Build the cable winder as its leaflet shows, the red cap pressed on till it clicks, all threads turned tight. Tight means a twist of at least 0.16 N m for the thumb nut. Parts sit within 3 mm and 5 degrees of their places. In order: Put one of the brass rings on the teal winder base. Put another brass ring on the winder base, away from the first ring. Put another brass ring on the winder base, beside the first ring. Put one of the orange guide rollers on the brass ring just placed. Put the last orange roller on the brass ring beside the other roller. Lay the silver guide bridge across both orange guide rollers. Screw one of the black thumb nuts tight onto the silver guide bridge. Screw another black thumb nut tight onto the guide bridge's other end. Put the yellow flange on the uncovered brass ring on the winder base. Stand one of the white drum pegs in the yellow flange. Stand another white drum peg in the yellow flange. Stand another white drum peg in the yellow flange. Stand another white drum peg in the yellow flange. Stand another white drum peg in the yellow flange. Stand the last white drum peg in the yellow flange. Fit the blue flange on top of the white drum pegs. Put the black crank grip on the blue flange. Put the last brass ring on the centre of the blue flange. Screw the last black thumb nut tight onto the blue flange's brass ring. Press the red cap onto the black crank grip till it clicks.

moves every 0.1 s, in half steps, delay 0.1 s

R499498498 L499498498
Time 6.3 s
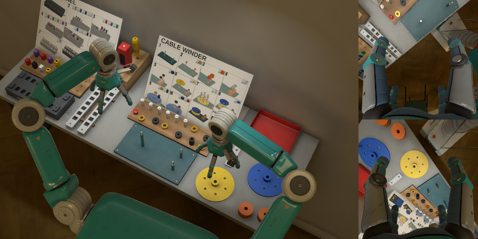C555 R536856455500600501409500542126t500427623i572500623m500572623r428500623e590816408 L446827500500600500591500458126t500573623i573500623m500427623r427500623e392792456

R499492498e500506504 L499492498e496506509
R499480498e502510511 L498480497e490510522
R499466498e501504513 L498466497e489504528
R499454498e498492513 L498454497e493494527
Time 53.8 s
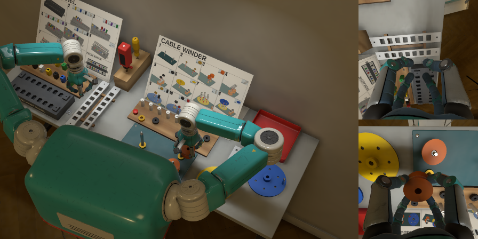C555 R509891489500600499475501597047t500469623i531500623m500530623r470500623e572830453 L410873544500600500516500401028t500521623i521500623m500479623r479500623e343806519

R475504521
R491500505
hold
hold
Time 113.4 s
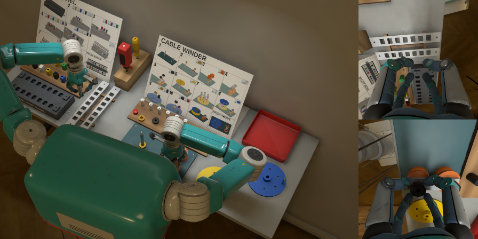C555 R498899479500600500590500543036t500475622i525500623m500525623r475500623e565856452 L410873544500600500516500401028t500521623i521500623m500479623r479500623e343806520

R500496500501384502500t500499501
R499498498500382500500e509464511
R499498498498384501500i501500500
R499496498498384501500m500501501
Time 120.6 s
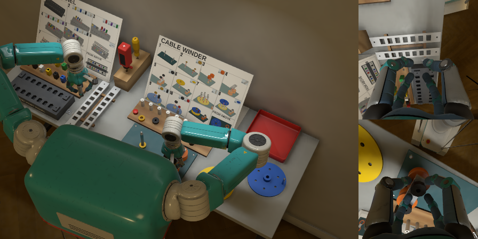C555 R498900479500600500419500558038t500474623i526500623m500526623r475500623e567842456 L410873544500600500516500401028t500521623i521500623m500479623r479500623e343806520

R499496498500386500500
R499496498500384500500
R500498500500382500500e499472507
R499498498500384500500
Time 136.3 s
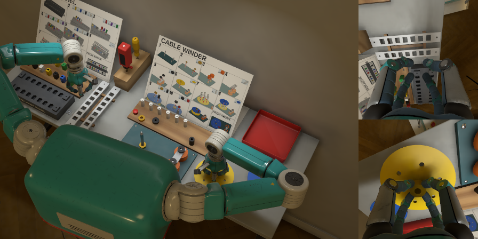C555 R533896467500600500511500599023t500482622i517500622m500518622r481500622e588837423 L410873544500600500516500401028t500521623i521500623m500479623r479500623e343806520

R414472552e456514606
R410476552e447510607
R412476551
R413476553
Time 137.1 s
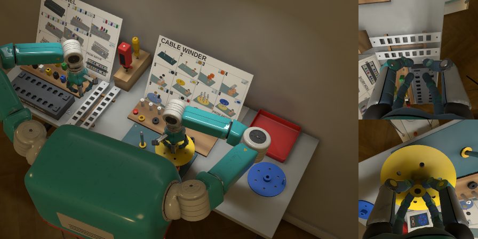C555 R495886490500600500511500599022t500482622i517500622m500518622r481500622e559839463 L410873544500600500516500401028t500521623i521500623m500479623r479500623e343806519

R413476553
R412478551
R417484548
R436500537
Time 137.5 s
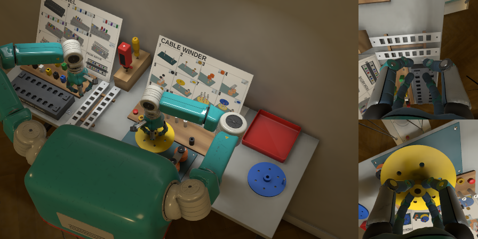C555 R476881502501600499511500599022t500482622i517500622m500518622r481500622e540836474 L410873544500600500516500401028t500521623i521500623m500479623r479500623e343806520

R456512524t500511494i486499493r517499491
R479510512
R494502501
hold
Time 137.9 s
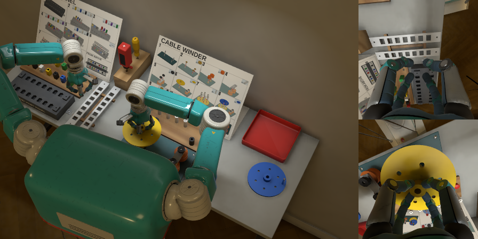C555 R468883507501600500511500599022t500482622i517500622m500518622r481500622e534837476 L410873544500600500516500401028t500521623i521500623m500479623r479500623e343806520

hold
hold
R498500496
R495504496
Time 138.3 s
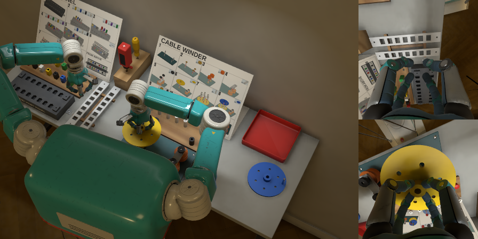C555 R468884506500600500511500599022t500482622i517500622m500518622r481500622e534837476 L410873544500600500516500401028t500521623i521500623m500479623r479500623e343806520

R496506497502502499500
R499508498i486499493r517499491
R499508498500500500500i486499493r517499491
R499508498i486499493r517499491
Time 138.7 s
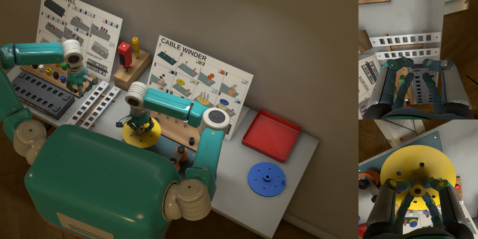C555 R468886506501600500512499599022t500482622i517500622m500518622r481500622e534838476 L410873544500600500516500401028t500521623i521500623m500479623r479500623e343806520

R499508498i486499493r517499491
R499508498i486499493r517499491
R501508497i486498493r517499491
R501508497i486498493r517498491
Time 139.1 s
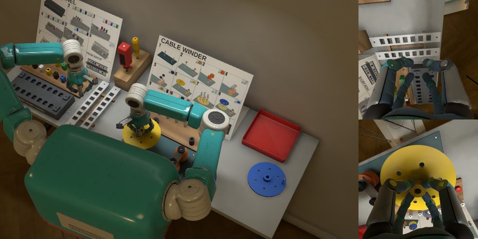C555 R468889506501600500512500599022t500482622i517500622m500518622r481500622e534839476 L410873544500600500516500401028t500521623i521500623m500479623r479500623e343806520

Ri486498493r517498491
Ri486498493r517498491
Ri486498493r517498491
Ri486498493r517498491
R499500498i486498493r517498491
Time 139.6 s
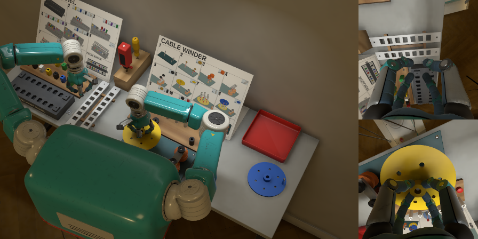C555 R468889506501600500512500599022t500482622i517500622m500518622r481500622e534840476 L410873544500600500516500401028t500521623i521500623m500479623r479500623e343806520

R499520498i486498493r517498491
R499542498i486498493r517498491
R499556498i486498493r517498491
R499562498t500509496i489498495m500486493r514498493
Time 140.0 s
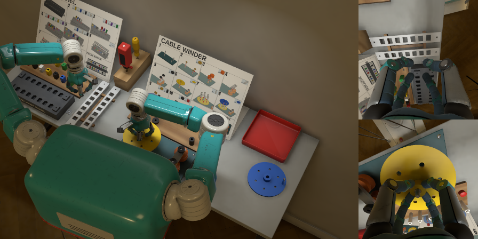C555 R468898506501600500512500599022t500482622i517500622m500518622r481500622e533845475 L410873544500600500516500401028t500521623i521500623m500479623r479500623e343806520

R499556498t500503499i496499499m500494498r505499498
R499544498t500499500i501500500m500501500r499500500
R499524498t500498500i502500500m500502500r498500500e499506498
Rt500497500i503500500m500503500r497500500
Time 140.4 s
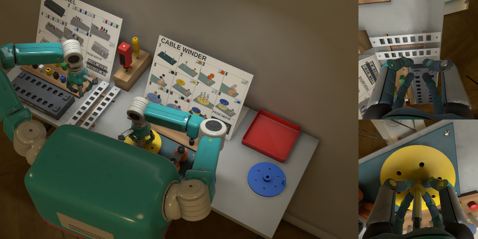C555 R467908506501600500512500599026t500480622i519500622m500520623r479500622e532849474 L410873544500600500516500401028t500521623i521500623m500479623r479500623e343806520

R501498497t500496500i504500500m500504500r497500500
Rm500503500r497500500
Rt500497500i504500500m500504500
R500486500t500498500i504500500r498500500
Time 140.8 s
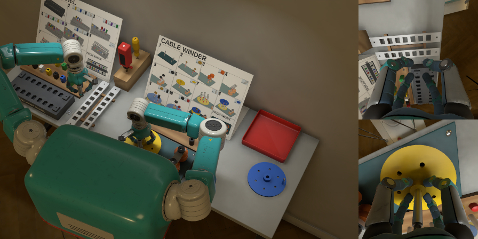C555 R468908506500600500512500599033t500477622i522500622m500523623r476500622e532849474 L410873544500600500516500401028t500521623i521500623m500479623r479500623e343806520

R500462500t500498501i503500501r498500501
R500434500i503500501m500502501
R499410498
R502406504t500505500i496500500m500496500r504500500
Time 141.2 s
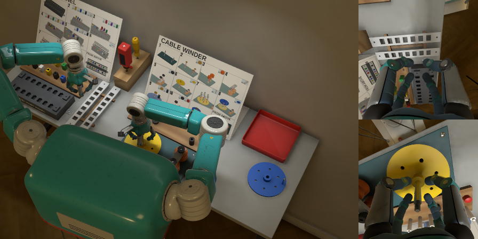C555 R468896506500600501512499599038t500475623i526500623m500526623r474500623e534843475 L410873544500600500516500401028t500521623i521500623m500479623r479500623e343806520

R510426515t500502499i497500499m500497499r503500499
R525458532500498500500t500507498i490500497m500490497r510500497
R544492556500494500500t500501500i499500500m500499500r501500500
R558516576500492500500t500506499i493500498m500493498r507500498
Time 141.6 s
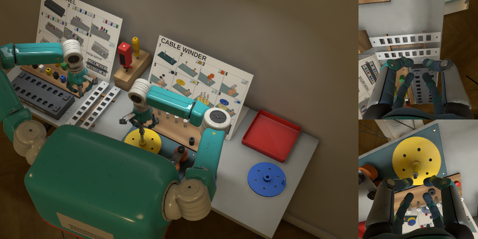C555 R473886513500600501510499600026t500480622i519500621m500520622r481500622e535837476 L410873544500600500516500401028t500521623i521500623m500479623r479500623e343806520

R562528584498492501500t500499501i501500501m500501501r499500501
R561532583500492500500t500502499i496500499m500496499r504500499
R563534582500492500500t500498501i503500502m500502502r498500502
R557536574501494502500m500502501
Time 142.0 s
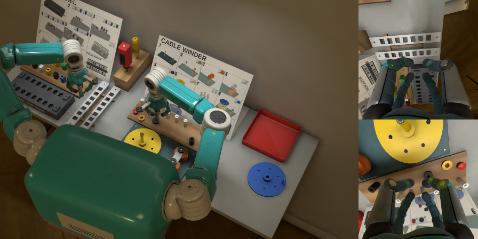C555 R487893532500600499504501600023t500481622i518500622m500518622r482500622e533838476 L410873544500600500516500401028t500521623i521500623m500479623r479500623e343806520

R543536556503496501500
R526526534502496499500
R512512514r499500500
hold
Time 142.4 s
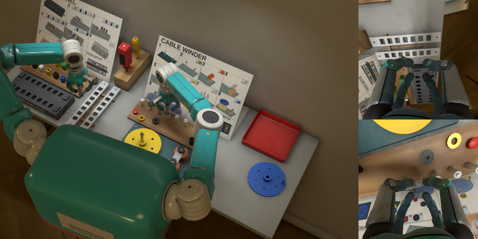C555 R493899541500600500501500600027t500480623i521500623m500520623r480500623e528840477 L410873544500600500516500401028t500521623i521500623m500479623r479500623e343806519

hold
R499496498
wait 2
R497496499
hold
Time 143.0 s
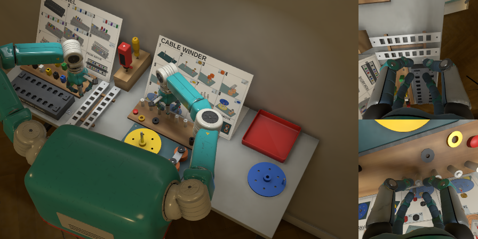C555 R494899541500600500501500600027t500480623i521500623m500521623r479500623e528840477 L410873544500600500516500401028t500521623i521500623m500479623r479500623e343806520

hold
hold
R499512498
R500528500t500504500i495500500m500496500r505500500
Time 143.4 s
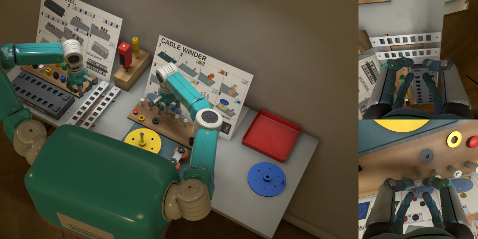C555 R493900541500600500501500600027t500480623i521500623m500521623r479500623e528840477 L410873544500600500516500401028t500521623i521500623m500479623r479500623e343806520

R500532500t500505500m500495500
R499526498t500505500i494500500r505500500
R499516498t500505500i494500500m500495500r506500500
R499504498t500505500i495500500m500495500r505500500
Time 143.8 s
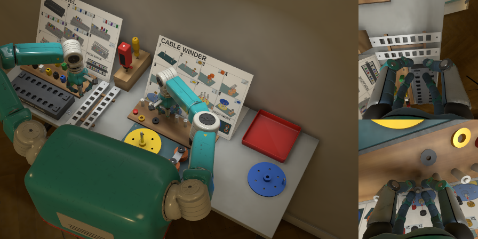C555 R493906541500600500501500600017t500485623i515500624m500516623r484500623e526844477 L410873544500600500516500401028t500521623i521500623m500479623r479500623e343806520

Rt500501500i497500499m500498500r503500499
Rt500504498i492500496m500493497r507500496
R499494498500502500500t500507495i488500493m500488493r512500493
R495478496500504500500t500508496e506482503
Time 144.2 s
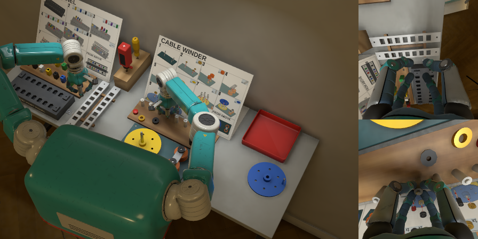C555 R493906541500600500502500600012t500488623i513500623m500513623r487500623e526844477 L410873544500600500516500401028t500521623i521500623m500479623r479500623e343806520

R490458490500508500500t500508496i488500494r512500494e517476502
R471448473500518500500i488500494m500489494
R451450452500530500500
R438456441500540500500
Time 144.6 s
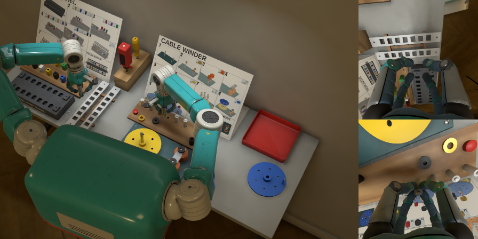C555 R487897536500600500515500599011t500488622i512500622m500513622r487500622e530839477 L410873544500600500516500401028t500521623i521500623m500479623r479500623e343806520

R432464435500544500500
R431470433499544498500
R434478438499540498500
R448498451500528500500
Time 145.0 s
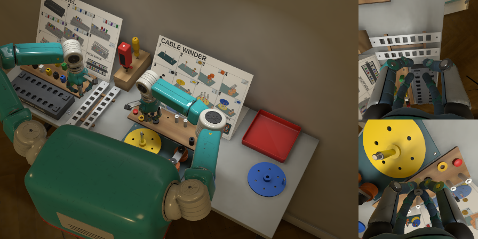C555 R473891522500600500545499589011t500488622i512500622m500513622r487500622e530840477 L410873544500600500516500401028t500521623i521500623m500479623r479500623e343806519

R465518465500516500500
R480536481e492516498
R492542493
R499528498
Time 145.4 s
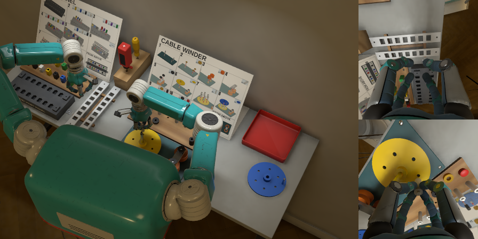C555 R468898517500600500551499586011t500488622i512500622m500513622r487500622e528843476 L410873544500600500516500401028t500521623i521500623m500479623r479500623e343806519

hold
hold
R500496500
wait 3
R502498499
hold
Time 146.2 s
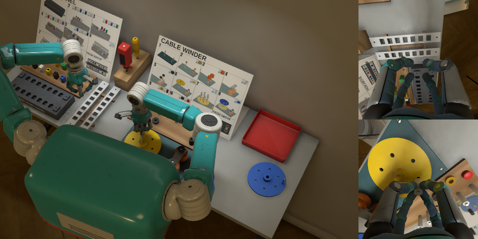C555 R468899517500600500551500586011t500488622i512500622m500513622r487500622e528844476 L410873544500600500516500401028t500521623i521500623m500479623r479500623e343806519

hold
hold
R497498499
R497504499
R497508499
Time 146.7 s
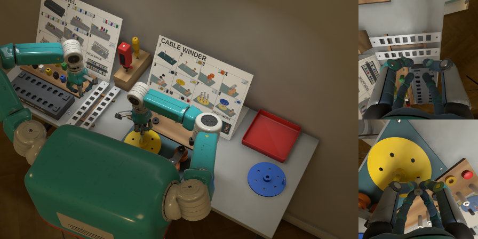C555 R468900517500600500551500586011t500488622i512500622m500513622r487500622e528845476 L410873544500600500516500401028t500521623i521500623m500479623r479500623e343806519

R499508498
R499506498
R499506498
R499506498
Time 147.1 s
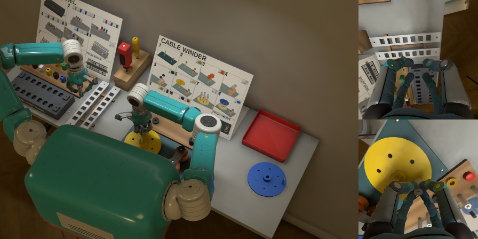C555 R468902518500600500551500586011t500488622i512500622m500513622r487500622e527846476 L410873544500600500516500401028t500521623i521500623m500479623r479500623e343806520

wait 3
Rt500504498i494500497m500494497r506500497
Rt500501500i499500500m500499500r501500500
Rt500498500i502500500m500501500r498500500
Rt500497500i503500500m500503500r497500500
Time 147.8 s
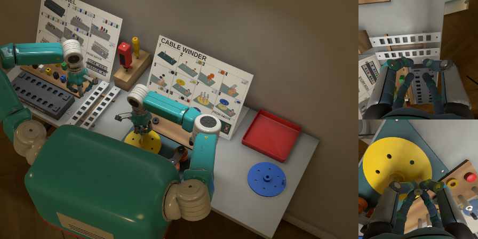C555 R468903518500600500551500586013t500487623i513500623m500514623r487500623e527846476 L410873544500600500516500401028t500521623i521500623m500479623r479500623e343806519

R501496497t500496500i504500500m500504500r496500500
R499492498t500495500i506500500m500506500r495500500
R499472498t500495500r495500500
R500450500i504500500
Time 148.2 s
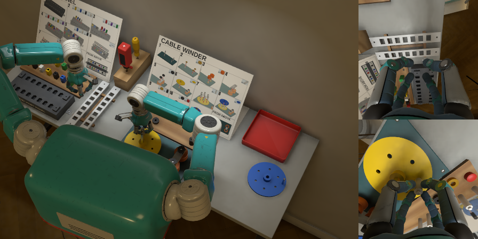C555 R468902517500600500551500586022t500483623i517500623m500518623r482500623e528845476 L410873544500600500516500401028t500521623i521500623m500479623r479500623e343806520

R505438502500498500500
R516438507500492500500
R541460521500472500500
R566488532498450501500
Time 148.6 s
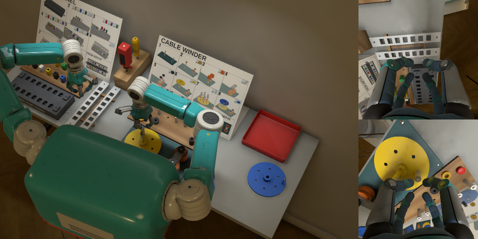C555 R470890519500600501546499589027t500480623i520500623m500520623r480500623e531839477 L410873544500600500516500401028t500521623i521500623m500479623r479500623e343806519

R582510541499432503500
R589520545501418502500
R590526544500416500500
R588528543500422500500
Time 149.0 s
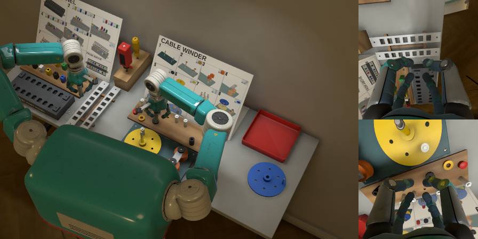C555 R488893528499600500495500600027t500480623i520500623m500520623r480500623e539839474 L410873544500600500516500401028t500521623i521500623m500479623r479500623e343806519

R569530535501444502500
R549526523502468499500
R525514512502484499500
R508502502
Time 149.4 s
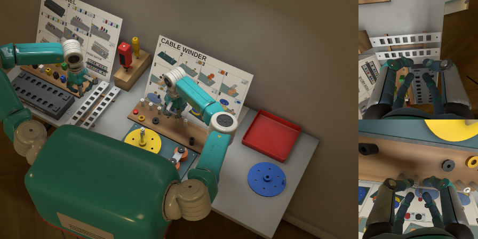C555 R502899535500600500460500592027t500480623i520500623m500520623r480500623e540840473 L410873544500600500516500401028t500521623i521500623m500479623r479500623e343806519

R499498498e501490502
Re499492503
hold
R499500498
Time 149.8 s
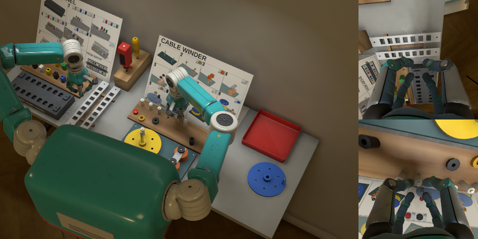C555 R502899536500600500459500591027t500480623i520500623m500520623r480500623e541839474 L410873544500600500516500401028t500521623i521500623m500479623r479500623e343806520

R500512500
R498526501t500503500i496500500m500497500r503500500
R497532499t500504500m500496500r504500500
R499528498i496500500
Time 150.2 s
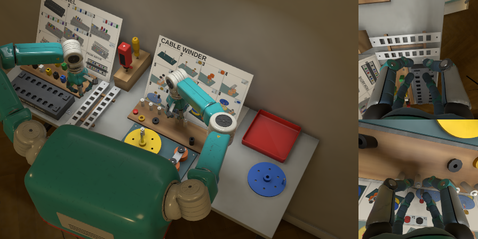C555 R502903536500600500459500591025t500481623i519500623m500520623r481500623e539842474 L410873544500600500516500401028t500521623i521500623m500479623r479500623e343806520

R499514498t500504500i495500500m500496500r504500500
R499504498t500504500i495500500m500496500r504500500
Rm500496500r504500500
Ri498500500
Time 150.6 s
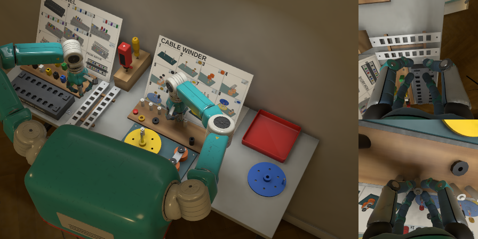C555 R502907536500600500459500591015t500486623i514500623m500515623r485500623e539843473 L410873544500600500516500401028t500521623i521500623m500479623r479500623e343806520

Rt500502499i495500498m500495498r505500498
Rt500506497i490500495m500491495r509500495
Rt500508495i487500492m500488493r512500493
Rt500507496i488500493m500489494
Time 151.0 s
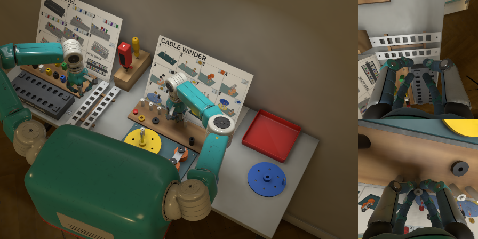C555 R502907536500600500459500591012t500488622i512500623m500513622r487500622e539843473 L410873544500600500516500401028t500521623i521500623m500479623r479500623e343806520

Ri489500494
hold
hold
R495476496500494500500
R489454488500482500500
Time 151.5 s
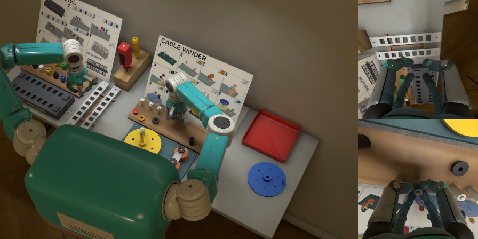C555 R502906536500600500459500591011t500488622i512500622m500513622r487500622e539843473 L410873544500600500516500401028t500521623i521500623m500479623r479500623e343806520

R469446469500458500500
R450448450500436500500
R439454440500422500500
R436464437500416500500e504480503
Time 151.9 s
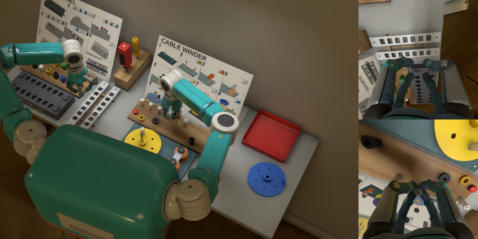C555 R494896528500600500429500570011t500488622i512500622m500512622r487500622e542838473 L410873544500600500516500401028t500521623i521500623m500479623r479500623e343806520

R436472437498418501500e497482504
R436478437498426501500
R449498448500448500500
R465520465500468500500
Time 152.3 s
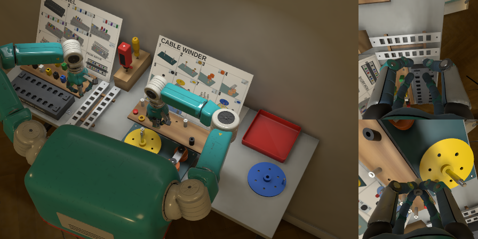C555 R481891515500600500402500520011t500488622i512500622m500512622r487500622e541836474 L410873544500600500516500401028t500521623i521500623m500479623r479500623e343806520

R483538482
R494544494
R499528498
R499508498500500500500
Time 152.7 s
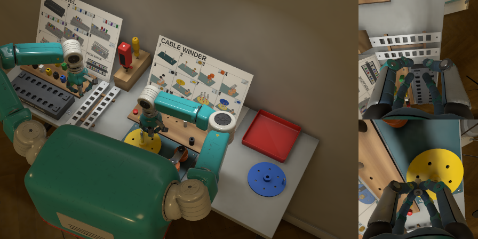C555 R477899511500600500401500511011t500488622i512500622m500512622r487500622e539840474 L410873544500600500516500401028t500521623i521500623m500479623r479500623e343806520

hold
hold
hold
R502502499
R502506499
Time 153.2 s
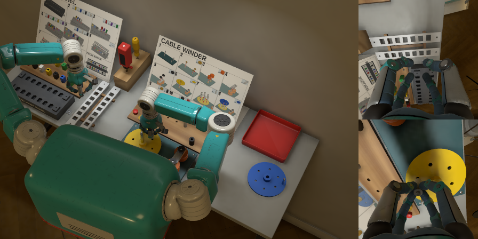C555 R478901511500600500401500511011t500488622i512500622m500512622r487500622e539841474 L410873544500600500516500401028t500521623i521500623m500479623r479500623e343806520

R500508500
R499506498
R499506498
R499506498
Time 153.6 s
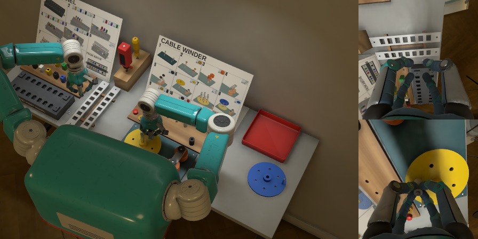C555 R478902512500600500401500511011t500488622i512500622m500512622r487500622e539842473 L410873544500600500516500401028t500521623i521500623m500479623r479500623e343806520

hold
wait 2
R499498498t500503499i495499498m500495498r505499498
Rt500499500i499500500m500499500r501500500
Rt500498500i501500500m500502500r499500500
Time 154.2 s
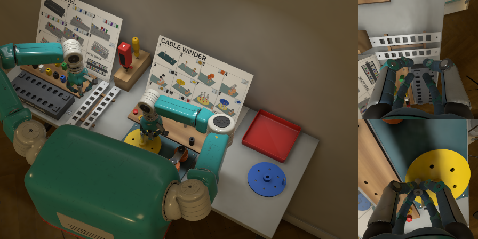C555 R478903512500600500401500511011t500488622i512500622m500513622r487500622e539842473 L410873544500600500516500401028t500521623i521500623m500479623r479500623e343806520

Rt500497500i503500500m500503500r497500500
R499496498t500497500i504500500m500504500r496500500
R499490498t500496500i504500500m500504500r496500500
R500470500i505500500r496500500
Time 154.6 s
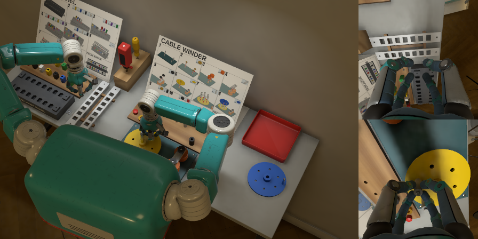C555 R477903511500600500401500511018t500484622i515500623m500516622r484500622e539842474 L410873544500600500516500401028t500521623i521500623m500479623r479500623e343806520

R502450499t500497500i504500500m500503500
R505438502500502500500t500497501m500503501r497500501
R513438507500510500500i502500501
R538460520500528500500
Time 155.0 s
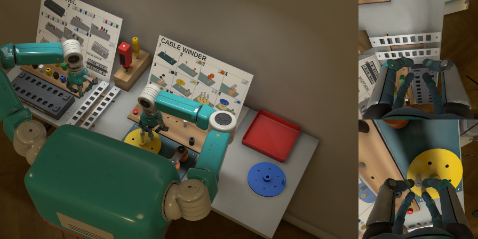C555 R478892512500600500401500512025t500481623i519500623m500519623r481500623e541836474 L410873544500600500516500401028t500521623i521500623m500479623r479500623e343806520

R564488533500548500500r499500500
R580510542500568500500i501500500e536502482
R587520546500582500500e531506485
R589526545500582500500
